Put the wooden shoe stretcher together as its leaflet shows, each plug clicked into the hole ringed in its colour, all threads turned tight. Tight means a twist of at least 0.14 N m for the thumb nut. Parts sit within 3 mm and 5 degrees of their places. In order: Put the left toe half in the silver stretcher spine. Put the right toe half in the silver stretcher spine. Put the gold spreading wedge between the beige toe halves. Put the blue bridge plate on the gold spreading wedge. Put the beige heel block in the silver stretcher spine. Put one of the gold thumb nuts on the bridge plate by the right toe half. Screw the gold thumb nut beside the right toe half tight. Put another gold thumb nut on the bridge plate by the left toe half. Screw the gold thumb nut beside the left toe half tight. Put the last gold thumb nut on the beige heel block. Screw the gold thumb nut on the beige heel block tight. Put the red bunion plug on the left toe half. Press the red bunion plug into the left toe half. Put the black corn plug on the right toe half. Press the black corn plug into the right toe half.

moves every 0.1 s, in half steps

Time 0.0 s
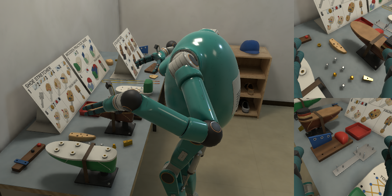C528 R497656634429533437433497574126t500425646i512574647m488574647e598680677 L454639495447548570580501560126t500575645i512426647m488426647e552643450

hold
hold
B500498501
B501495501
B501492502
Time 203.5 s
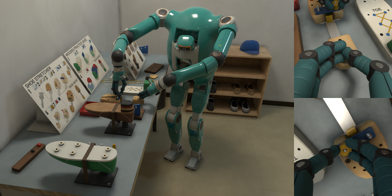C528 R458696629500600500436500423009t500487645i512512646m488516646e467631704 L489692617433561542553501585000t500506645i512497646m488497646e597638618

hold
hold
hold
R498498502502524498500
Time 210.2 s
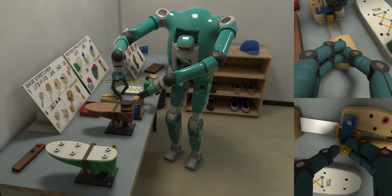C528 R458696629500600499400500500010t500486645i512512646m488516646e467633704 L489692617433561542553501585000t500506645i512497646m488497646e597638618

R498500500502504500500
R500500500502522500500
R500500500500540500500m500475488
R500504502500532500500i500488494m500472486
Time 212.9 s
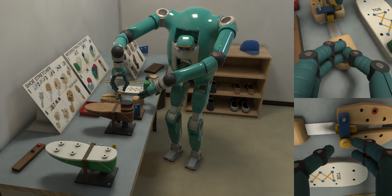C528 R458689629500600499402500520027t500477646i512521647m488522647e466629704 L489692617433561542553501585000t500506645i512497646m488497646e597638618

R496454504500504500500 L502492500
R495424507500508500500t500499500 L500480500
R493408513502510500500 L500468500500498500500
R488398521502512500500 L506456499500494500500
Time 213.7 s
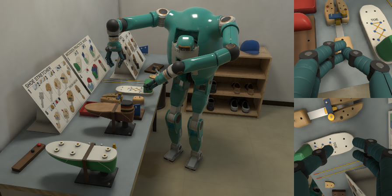C528 R451653644499600500409500542031t500475646i512523647m488523647e456613715 L501675613427562529538501593000t500506645i512497646m488497646e613625609

R461456594500526500500e461456590 L595460466500474500500
R459464597502526498500e469464594 L597470468502474498500
R457466597502526498500e475460593 L597472466500474498500
R457464597502528498500 L597472464500474498500
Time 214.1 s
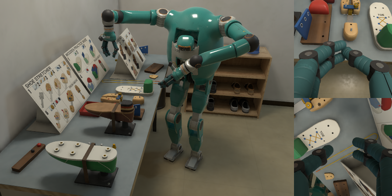C528 R443646662500600499418500557031t500475646i512523647m488524647e449604735 L519669606424563516521501598000t500506645i512497646m488497646e635611607

R458466599502528500500 L599474464502474500500
R458466599500526500500 L599472464500474500500
R460470599500526500500 L599476466500474498500
R462476602502528500500 L599474466500472498500
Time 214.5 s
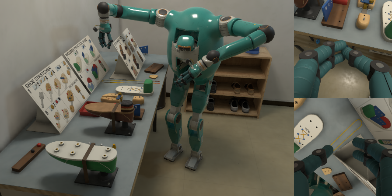C528 R433638686500600499433501574031t500475646i512523647m488524647e448598755 L543662597422563498498501600000t500506645i512497646m488497646e655600611

R462484604502530498500 L599476466502472498500e579456542
R464492604502530498500 L599478464502474500500e575462547
R466498604500528500500 L599478464500474500500
R468508604502528500500 L599482466500472498500
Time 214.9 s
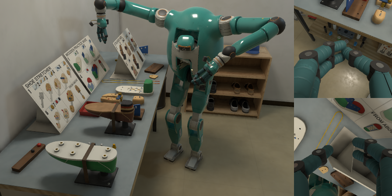C528 R425637709500600499451501587031t500475646i512523647m488524647e453591775 L565657589424563483478500598000t500506645i512497646m488497646e672592621

R468512606502530500500 L599480464500472498500
R472518605500530500500 L599482464502474498500
R474522605500530500500 L595484466502476498500
R476524603500528500500 L578490472500480500500
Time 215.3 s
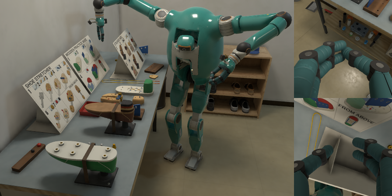C528 R419641732500600500471501596031t500475646i512523647m488524647e463582791 L585654581430564469460500592000t500506645i512497646m488497646e685588634

R476528603500528500500 L556494478500484500500
R480532602500530500500 L531498487
R486534600500530500500
R494538597500528500500
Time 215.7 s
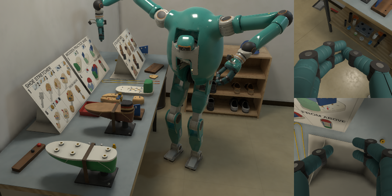C528 R416648754500600499493501600031t500475646i512523647m488524647e473573799 L591653579431564466455500589000t500506645i512497646m488497646e688587638

R501542594500528500500 L500500500
R507546592500528500500
R513548589500528500500 L500500500500498500500
R517550585500528500500
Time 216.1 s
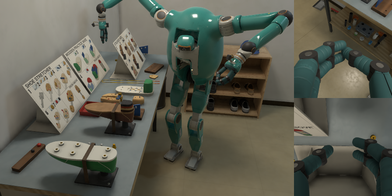C528 R417656772500600499511501599031t500475646i512523647m488524647e480568802 L591653579431564465455500589000t500506645i512497646m488497646e688587638

R518552583500526500500
R522552582502526500500
R526552578502524500500
R531552565500522500500
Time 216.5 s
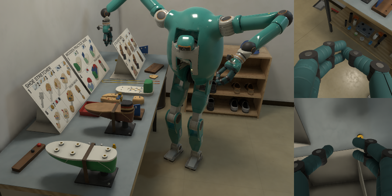C528 R423669792500600500531500595031t500475646i512523647m488524647e483567804 L591653579432564465454500589000t500506645i512497646m488497646e688587638

R539552550500520500500e511504511
R546550538500518500500
R549546527500514500500
R540536520500510500500
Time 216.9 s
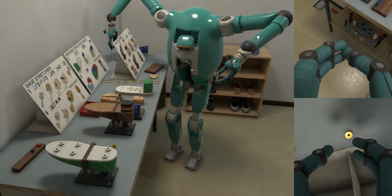C528 R433679799500600499543501590031t500475646i512523647m488524647e485567806 L591653579432564465454500589000t500506645i512497646m488497646e688587638

R529526513500506500500
R517514506
hold
hold
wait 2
